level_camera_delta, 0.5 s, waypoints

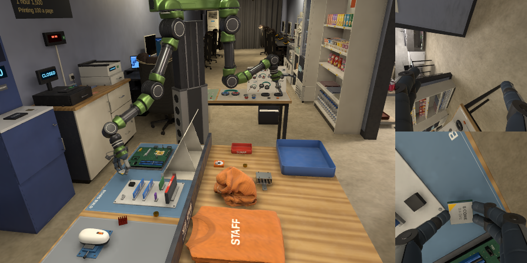R -445 746 1244, -6 100 3, -78 -7 62, 33, tips 0 -25 145, 12 25 146, -12 25 146. L 658 500 1999, 77 62 14, -61 79 -11, 126, tips 0 75 145, 12 -74 147, -12 -74 147. Base. Camera 1624, -2 39 92, 100 5 0

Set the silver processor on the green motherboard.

R465495541500426501485t500512497i500490497m500490497 L500500500 B500500500
